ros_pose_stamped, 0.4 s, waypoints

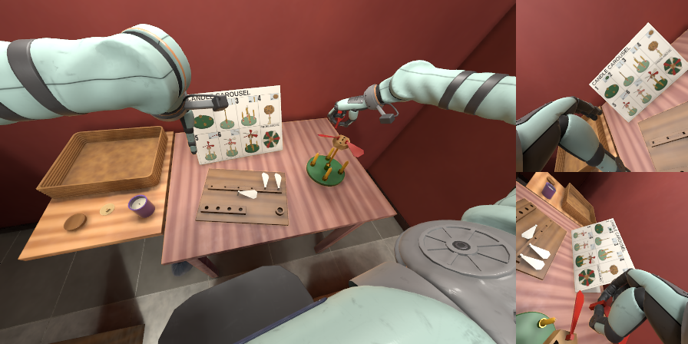R 477 -456 253, 12 -7 -99, 78 62 5, 0, tips 14 31 90, 16 45 92, 6 37 53. L 467 -2 335, 0 0 -100, -100 0 0, 81, tips 13 10 103, 18 -89 104, 3 -90 105. Camera 130 -30 606, 55 -24 -80, -35 -94 4
right_pose: {position: {x: 0.4773, y: -0.4561, z: 0.2534}, orientation: {x: 0.435, y: 0.898, z: -0.006, w: 0.069}}
right_gripper: {position: 0.0000}
right_thumb: {thumb_x: 0.0145, thumb_y: 0.0309, thumb_z: 0.0902}
right_index: {index_x: 0.0157, index_y: 0.0452, index_z: 0.0917}
right_middle: {middle_x: 0.0056, middle_y: 0.0373, middle_z: 0.0530}
left_pose: {position: {x: 0.4672, y: -0.0021, z: 0.3351}, orientation: {x: 0.707, y: -0.707, z: -0.001, w: 0.000}}
left_gripper: {position: 0.0806}
left_thumb: {thumb_x: 0.0127, thumb_y: 0.0103, thumb_z: 0.1033}
left_index: {index_x: 0.0178, index_y: -0.0890, index_z: 0.1043}
left_middle: {middle_x: 0.0034, middle_y: -0.0895, middle_z: 0.1052}

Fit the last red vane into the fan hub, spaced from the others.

right_pose: {position: {x: 0.4717, y: -0.5182, z: 0.2172}, orientation: {x: 0.483, y: 0.873, z: -0.009, w: 0.075}}
right_gripper: {position: 0.0006}
right_thumb: {thumb_x: 0.0151, thumb_y: 0.0363, thumb_z: 0.0874}
right_index: {index_x: 0.0169, index_y: 0.0391, index_z: 0.0884}
right_middle: {middle_x: 0.0056, middle_y: 0.0368, middle_z: 0.0532}
left_pose: {position: {x: 0.4673, y: -0.0023, z: 0.3350}, orientation: {x: 0.707, y: -0.707, z: -0.002, w: 0.000}}
